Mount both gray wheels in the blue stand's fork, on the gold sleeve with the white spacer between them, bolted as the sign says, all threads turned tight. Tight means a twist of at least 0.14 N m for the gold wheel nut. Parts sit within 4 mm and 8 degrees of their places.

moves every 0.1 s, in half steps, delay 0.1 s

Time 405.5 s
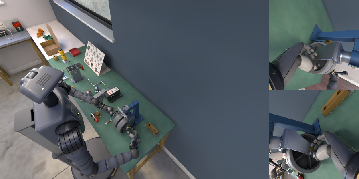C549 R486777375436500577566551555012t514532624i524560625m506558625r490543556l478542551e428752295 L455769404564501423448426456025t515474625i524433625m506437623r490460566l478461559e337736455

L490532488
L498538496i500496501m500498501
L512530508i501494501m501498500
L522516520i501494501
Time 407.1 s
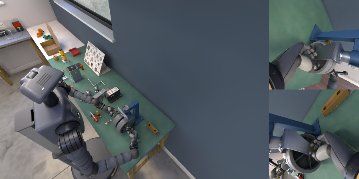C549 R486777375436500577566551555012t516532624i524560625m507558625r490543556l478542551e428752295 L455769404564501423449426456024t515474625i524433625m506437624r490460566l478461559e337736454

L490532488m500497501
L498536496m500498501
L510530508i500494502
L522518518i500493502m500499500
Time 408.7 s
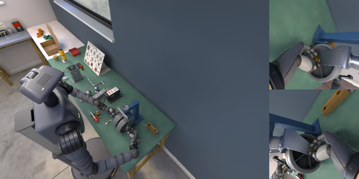C549 R486777375436500577566551555012t514532624i524560625m506557625r490543556l478542551e428752295 L459775406564501423449426457027t515474625i524432625m506432625r490460566l478461559e343736458

L512470508
L502470500
L488476490m500504499
L478486482m500505499
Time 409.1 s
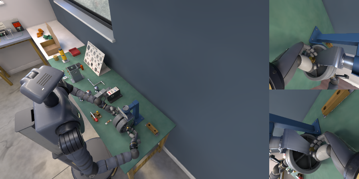C549 R486777375436500577566551555012t514532624i524559625m506557625r490543556l478542551e428752295 L461769407564501423448426457028t515474625i524432625m506430626r490460566l478461559e343735458

L474502478
Rt505522492m500495498 L472518476m499504499
L474528474
L482528480
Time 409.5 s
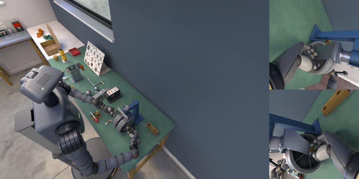C549 R486777375436500577566551555012t514532624i524560625m506558625r490543556l478542551e428752295 L455770402564501423448426456024t515474625i524433625m506436624r490460566l478461559e338737454

L490532488m500497501
L498536494m500498501
L510530506i500494502m500498501
L520522518i500493502
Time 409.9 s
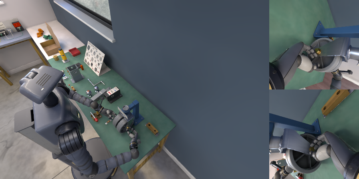C549 R486777375436500577566551555012t514532624i524560625m506558625r490543556l478542551e428752295 L454776401564501423449426457024t515474625i523437624m506434625r490460566l478461559e338738452

L528508528i501494502m500499500
L533496533i501495501
Rt504521493i497485494 L520494524
L506498510i500501500
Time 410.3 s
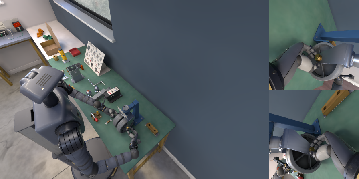C549 R486777375436500577566551555012t515532624i524560625m506558625r490543556l478542551e428752295 L460777406564500423448426457028t515474625i524429626m506433625r490460566l478461559e344737457

Li500503499
hold
Rt505525491i497483493m500493497 L498500500496500506500i500502499
R496500504t506529488i497481492m500491496 L500500498475500530500e533476541
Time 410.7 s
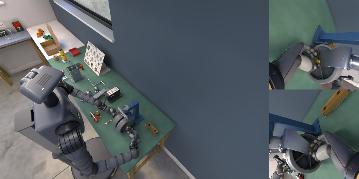C549 R486777375436500577566551555012t514532624i523560625m506557625r490543556l478542551e428752295 L460777407564501423449425457027t515474625i524432625m506433625r490460566l478461559e344736458

R496500506t506530487i497480491m500490496 L504500496453500555500
L504502500447500563500
L500502502449500563500
R496498506 L498502502447500565500e546480525
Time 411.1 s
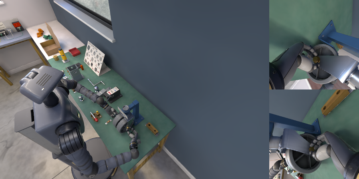C549 R486777375436500577566551555010t514532624i527558625m506557625r490543556l478542551e428752295 L461777406564500424483402486027t515474625i524433625m506433625r490460566l478461559e358727471

L498502502441502571500
L498498500437502573500
Ri493480491 L500496500435500573500
L500496500443500565500
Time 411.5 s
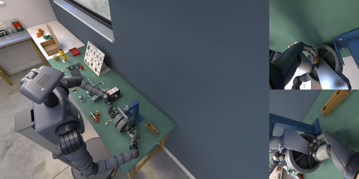C549 R486777375436500577566551555010t514533624i527558625m506557625r490543556l478542551e428753295 L460777406564501423536411530027t515474625i524433625m506433625r490460566l478461559e367728471

L500498502469502537500
hold
Ri498480491m500492496 L500500500
hold
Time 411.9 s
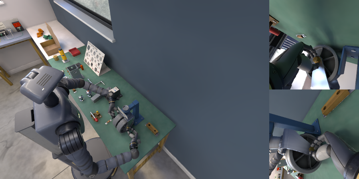C549 R486777375436500577566551555011t516532624i522560625m506556625r490543556l478542551e428753295 L461777406564500423555430546027t515474625i524433625m506433625r490460566l478461559e370729470

Lt500494500i500504500m500505500
hold
L498500502t500494500i500504500m500505500
Lt500499500i500505500m500505500
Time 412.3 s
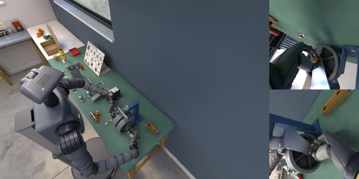C549 R486777375436500577566551555011t516532624i522560625m506556625r490543556l478542551e428753295 L461777406564500423555430545019t515470625i524436625m506437626r490460566l478461559e370729470

Lm500501499
Lm500500499
Rt503530487 Lt501488497i499503499m500505498r500500499
Lt502477492i498508497m500510496r500500497l501500498
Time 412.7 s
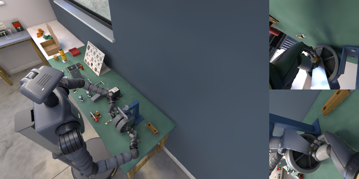C549 R486777375436500577566551555011t516532624i522560625m506556625r490543556l478542551e428753295 L461777406564500423555430545016t515470625i524439626m506438625r490460566l478461559e370729470

L500500502508500490500t502479493
L498502502531500461500t502477492i498509497m499510496r500500497l501499497
L498502500555500435500m499511496r500500497
L496502500565500425500t501475490i499509496m499511495r500500497l500500498
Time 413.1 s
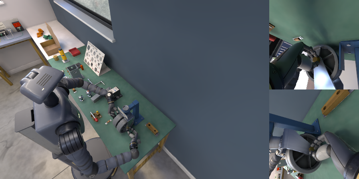C549 R486777375436500577566551555011t515532624i522560625m506556625r490543556l478542551e428753295 L461777406564500423532409527013t516468625i523441625m506440625r490460562l479460556e365728471

L496502502565500425500t501472488i499509496m500512494r500500497l500500498
L498502500559500429500t501469487i499510496m500513494r500500497l500500498
Rt503529488 L496500498555500431500t501469486l500499498e435538453
L498500500557500429500r500499497l500499498e417562419
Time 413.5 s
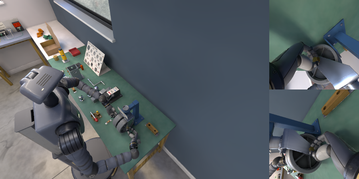C549 R486777376436500577566551555011t515532624i522560625m506556625r490543556l478542551e428753295 L461776406563500423478404482011t517467624i524441624m506440625r490460559l479460553e354730468

L498502502563498425500l500499498
L498502502565498423500
L498502502563498425500t498470487m499514493r499499499l500499499
L498502500543498449500
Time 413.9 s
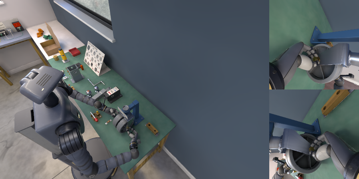C549 R486777375436500577566551555011t515532624i522560625m506557625r490543556l478542551e428753295 L461776406564501423434449445011t519466624i524441624m506440625r490459557l478459551e340741449

L498502500516498480500t496472488m499513494r500498499
Lt495473488
Lt495472487i498512496m500514493
Rt502529488 L498502502500500500500t497476490i498510496m500512494
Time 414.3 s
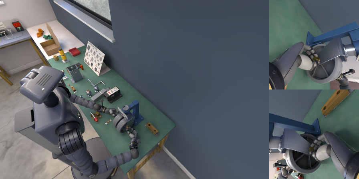C549 R486777375436500577566551555011t515532624i522560625m506557625r490543556l478542551e428753295 L461776406564501424430459441011t520466624i524440624m506440625r490457556l478458551e339743445

L498502502504500496500t497489497i499504499m500505498
L500502502506500492500t500501500i500499500m499500500
L498502502500500498500t500502500i500498500m500498500
L498502502492500510500t499502500i500497500m500496500
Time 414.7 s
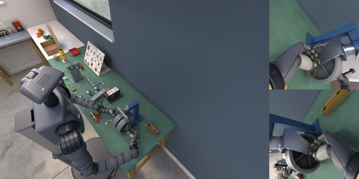C549 R486777375436500577566551555011t513533624i522560625m506557625r490543556l478542551e428753295 L460777406565501424430462440015t521468625i524439625m505439625r490457556l478458551e339743444

L500500502471500535500t499503500i500496500m500496500
L502498502447500561500t497506499i500494500m500495500r500502504l501502502
L500498502437500575500t496505499r500501504l500501503e556452597
L498500502435502577500t496503500i499498501r500503504l501502506
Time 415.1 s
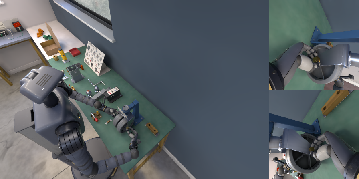C549 R486777375436500577566551555011t513533624i522560625m506557625r490543556l478542551e428753295 L461777406565500424454420461025t518474624i524433625m505434625r491459559l478459553e345737458

L498502502437502575500r500501505e571448581
L500502502439500575500m501499500l500500503
Rt506529488 L500500500437502575500t499499500r499499503l500500502
L500498502435502575500r500500502l500500502
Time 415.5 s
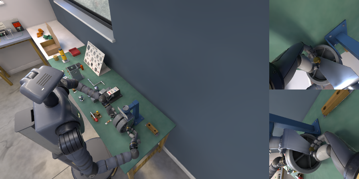C549 R486777375436500577566551555011t513533624i522560625m506557625r490543556l478542551e428752295 L460777406565501424508401506027t516475624i523433626m506433625r490460564l479460558e359729470

L500496500447502559500r500500502
L502494500474502528500r500500502
L502498500494500506500
hold
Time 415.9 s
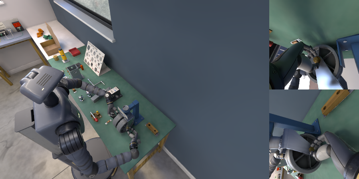C549 R486777375436500577566551555011t513533624i522560625m506557625r490543556l478542551e428752295 L461777406564500423534410528027t515474624i523433626m506433625r490460566l479460559e364729470

Ll500501500
Lt500495500i500506500m500504500
hold
L498500502i500506499m500504500
Lt500501500i500506499m500504500
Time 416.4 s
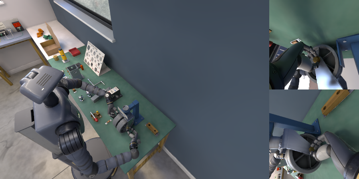C549 R486777375436500577566551555011t513533624i522560625m506557625r490543556l478542551e428752295 L461777406564500423534410528019t515471624i523438626m506436625r490460566l478461559e364730469

Li500501500m500504501
Lm500504500
hold
Lt501488497i499507498m500505497r500500499
Lt502479493i498511496m499509495r500500497l501500497
Lt501481494m499508496
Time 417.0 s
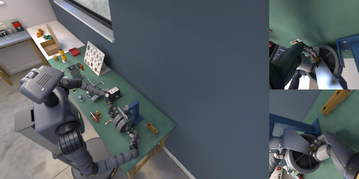C549 R486777375436500577566551555011t513533624i522560625m506557625r490543556l478542551e428752295 L460777406564500423534410528014t515469624i524440625m506441624r490460565l479461559e364730469

L500500502516500482500t502480493i498511496m499508496r500500497
L500502502543500449500i498512496r500500497l501499497
Rt507529488 L500502504559500429500m500507497
L500500502563500425500t501478492r500500497e446514481
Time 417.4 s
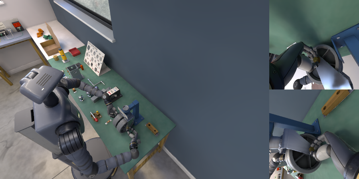C549 R486777375436500577566551555011t513533624i522560625m506557625r490543556l478542551e428752295 L461777406564500423503400502013t517469624i523440625m505442624r490460561l479460555e358729470

L500500502563500425500t501474490i498515494m500509496r500500497l500500498e435534453
L500498502563500425500t499471488i498517493m500509496l500500498
L502498504565498423500t496473489r500499497
L502498504565498419500t492474489i496518492l500499499
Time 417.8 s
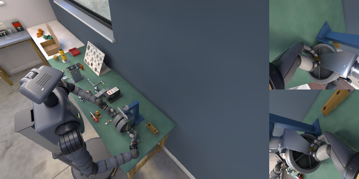C549 R486777375436500577566551555011t513533624i522560625m506557625r490543556l478542551e428753295 L460777406564501423445431453008t526465623i525438626m504446623r490459558l479460552e344737456

L502498504559498429500t489475489i496519492l500499499
L502496504535498459500t485477490i496520492m501505497r499499499
Lt482478490i498519493m501503498l500499499
L498498502500500496500t482478490i497520493m501506497r500499499
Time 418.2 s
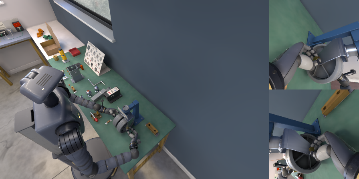C549 R486777375436500577566551555011t513533624i522560625m506557625r490543556l478542551e428752295 L461777406565502424431458441008t527464623i524439625m505445623r490458557l478459551e339743444

hold
Lt483478489i496517493m501509495r500498499
L498502500500500498500t490485494i497511496m501507497r500499500
L498502500504500494500t497496499i499502499m500502499r500501500
L498502500506502492500t501501500i500498500m500499500
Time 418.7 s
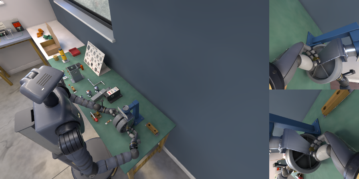C549 R486777375436500577566551555011t513533624i522560625m506557625r490543556l478542551e428752295 L461776406565501424431459441009t525465623i525440625m504442624r490457556l478459551e339743444

L498502500498502500500t500502500i500497500m500498500
Rt508529488 L498502502484500518500t499503500i500497500m500497500
L500500502461500547500t497506500i500495500m500494500r500500501l500500501
L500500502441500569500t492507501i499495500m501493501r500501502l500501503
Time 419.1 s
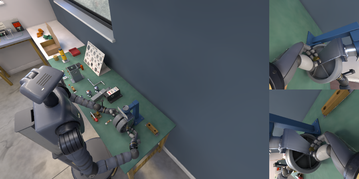C549 R486777375436500577566551555011t513533624i522560625m506557625r490543556l478542551e428752295 L461777406564501423434449444015t526468623i525436626m504439624r490459556l478459551e341740450

L500500502435500575500t491506501i499497500r500501506
L498500502437500575500t493503501m501497501r500501504l501502505
L498500502439502575500m501499500l500501504
L500500502439502575500r500499504l500500503e555480533
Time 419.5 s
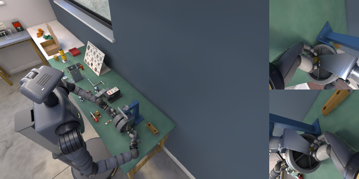C549 R486777375436500577566551555011t513533624i522560625m506557625r490543556l478542551e428752295 L461777406565500424478404481027t517474624i524432626m505433626r490460561l479460555e354731467

L500500502437502575500t499500500l500500502
L500496498433502577500r500500504
L502496502431500579500t499499500l501500501
L502498502435500575500l501500501
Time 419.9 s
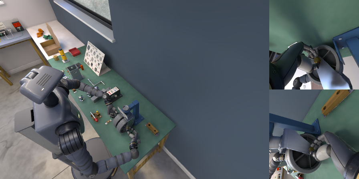C549 R486777375436500577566551555011t513533624i522560625m506557625r490543556l478542551e428753295 L460777406564501423535411529027t515475624i524432626m506433625r490459565l478461558e365732467

L502498500459500547500
L502498502484500516500
Ll500500501
hold
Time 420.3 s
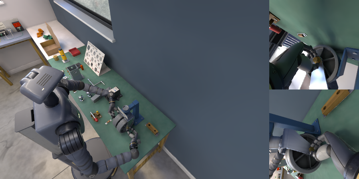C549 R486777375436500577566551555011t513533624i522560625m506557625r490543556l478542551e428753295 L461777406564500423558435549027t515474624i524432626m506433625r491460566l479461559e370733466

hold
L498500500
Rt509529488m499491495 Lt500495500i500506500m500505500
hold
L500500502t500495500i500507500m500505500
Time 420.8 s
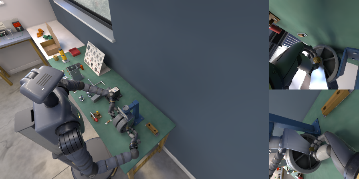C549 R486777375436500577566551555011t514533624i522560625m506556625r490543556l478542551e428753295 L461777406564500423558435549022t515472624i524435626m506435625r491460566l479461560e369733466

Lt500501500i500507500m500505500
Li500507500m500501500
Lt501489497i499505498m500504498r500500499l500500499
Rm500492497 Lt502477492i497510495m500509495r500500497l500500497
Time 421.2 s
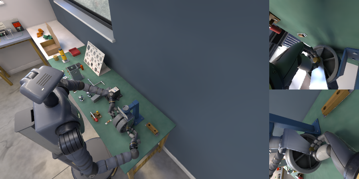C549 R486777375436500577566551555011t514533624i522560625m506556624r490543556l478542551e428753295 L460777406564500423558435549017t515472625i525441627m506439626r491460566l479461560e369733466

Lt502475491i497511494m500510495
L498500500514500484500t502479493i497511495r500500497l501500497
L498502500539500453500t502480494r499500497l501499498
L498502502559500429500t501480493m499509496l501499498
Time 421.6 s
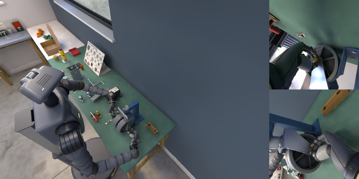C549 R486777375436500577566551555011t514532624i522560625m506556625r490543556l478542551e428753295 L461777406564500423551425543014t516469624i524441625m507440624r491460562l479460556e366732467

L496502500567502421500t501478492m499509496r500500497l500500498
L496500500569500421500t499475490i499510496m499510495l500500498
L496500498567500421500t496472488i498512495m500510495r500499497l500500498
L498498498565500421500t493472488i498513495l500499498e435528455
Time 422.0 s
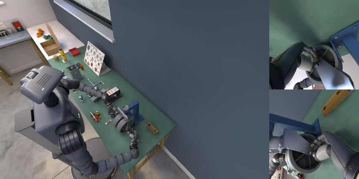C549 R486777375436500577566551555011t514532624i522560625m506556625r490543556l478542551e428753295 L461777406564501423497400497010t524467624i524442625m505442624r490460559l479460554e354731467

L498498500567500421500t488474489i497514495r500499498l500499498
L500498502569498419500t491475489i497516494m500510495r500499498
L500496504569498417500
L498496504557500429500
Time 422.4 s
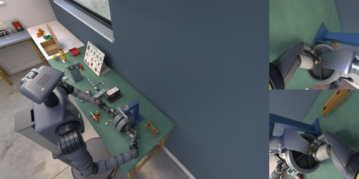C549 R486777375436500577566551555011t514532624i522560625m506556625r490543556l478542551e428753295 L461777406564502423444432452000t534453619i523440625m504447622r490458557l478459551e341740450

L498494502529500459500t486489496i497517494m501506497r499498499l500499499
Lt489495499i498517494m501507497
Lm501508497
Lt490495498i498519493
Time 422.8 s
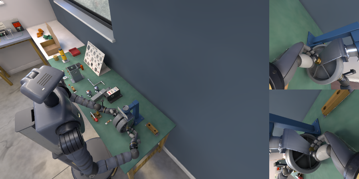C549 R486777375436500577566551555011t514532624i522560625m506556625r490543556l478542551e428752295 L461777407564501423430459441000t530444615i523441626m505448623r490457556l478458551e339742446

L496494496500500496500t491497499i497517493r500500501l500500501
L498492496504500492500t490507504i498509497m500500499r500502504l500500502
Lt488522508i499497499m500490501r501504505l501503505
L498492494496500502500t487530509i500492499m500485502r500502508l501503507
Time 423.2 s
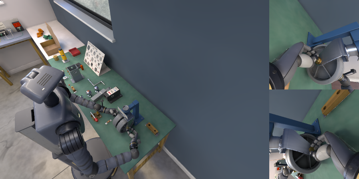C549 R486777375436500577566551555011t514532624i522560625m506556625r490543556l478542551e428752295 L461777407564501424429462440000t530445615i524441626m506447623r490458558l478458552e339743445

L498496494480500520500t486530509i500492500m500486502r500501506l501501504
L498504490457500551500t486532508m500491501l500500502
L496506488439502573500t484533506m500498500r500500502l500500502
L496506486431504581500t482533505m500501500
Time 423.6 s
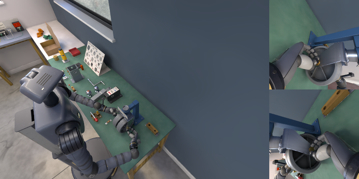C549 R486777375436500577566551555011t514532624i522560625m506556625r490543556l478542551e428752295 L461776408565500424443435451013t525460620i524433626m506431625r490460565l478460557e343738455

L498506488431502583500t486521501
L498504500433500583500t501496500e565466557
L496502502433502583500t506487500
L496500500431502583500t507487500
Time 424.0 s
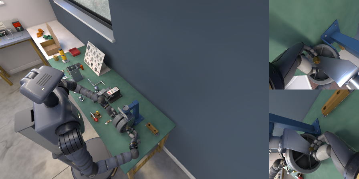C549 R486777375436500577566551555011t514532624i522560625m506556625r490543556l478542551e428753295 L461777406565500424496400496037t510484625i524433626m506432625r490460566l478461559e356731467

L498498500431502581500
L500498500431502581500
L500496500441502567500
L500494502469502535500
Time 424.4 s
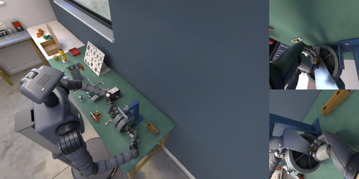C549 R486777375436500577566551555011t514532624i522560625m506556625r490543556l478542551e428753295 L461777406564500423551425543027t515474625i524433626m506432625r490460566l478461559e368733466

L498498502490502510500
L498500500
hold
Lt500495500i500506500m500505500
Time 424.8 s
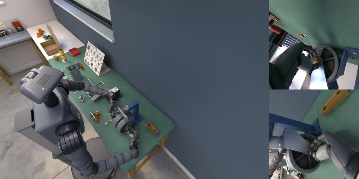C549 R486777375436500577566551555011t514532624i522560625m506556625r490543556l478542551e428753295 L461777406564500423558435548027t515474625i524433626m506432625r490460566l478461559e369733465

hold
Lt500495500i500507500m500505500
Lt500500499i500507500m500505500
Lt500498499i500502499m500501500
